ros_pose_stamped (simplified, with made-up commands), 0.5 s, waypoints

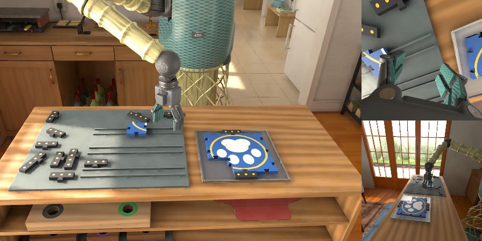R 673 -107 81, 1 0 -100, 56 83 1, 83. Base. Camera 1680 -42 725, -85 -2 -53, -3 100 2
pose: {position: {x: 0.6735, y: -0.1067, z: 0.0812}, orientation: {x: 0.291, y: 0.957, z: 0.003, w: 0.003}}
gripper: {position: 0.0829}
base: {forward: 0.0000, left: 0.0000, turn_left: 0.000}

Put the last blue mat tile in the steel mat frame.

pose: {position: {x: 0.6396, y: -0.2172, z: 0.0678}, orientation: {x: 0.002, y: 1.000, z: -0.001, w: -0.001}}
base: {forward: -0.0001, left: 0.0000, turn_left: 0.000}
